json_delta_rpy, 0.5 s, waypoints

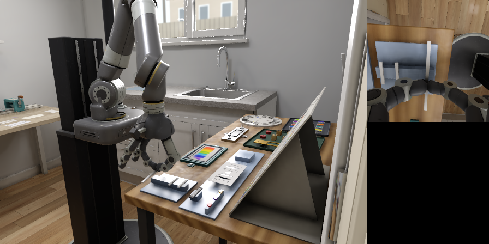R 425 -167 48, 0 0 -100, -100 -1 0, 0, tips 0 -13 158, 30 111 167, 0 8 160, -30 111 167. Camera 864 -718 379, -51 82 -26, 85 52 -2

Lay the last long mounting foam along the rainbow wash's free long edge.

{"arm": {"position": {"x": 19.4, "y": 92.4, "z": 11.5}, "rotation": {"roll": 0.1, "pitch": 0.1, "yaw": 0.1}, "thumb": {"thumb_x": 0.0, "thumb_y": 1.5, "thumb_z": -1.2}, "index": {"index_x": 0.0, "index_y": -0.4, "index_z": -0.6}, "middle": {"middle_x": 0.0, "middle_y": -2.7, "middle_z": -2.0}, "ring": {"ring_x": 0.0, "ring_y": -0.4, "ring_z": -0.7}}}
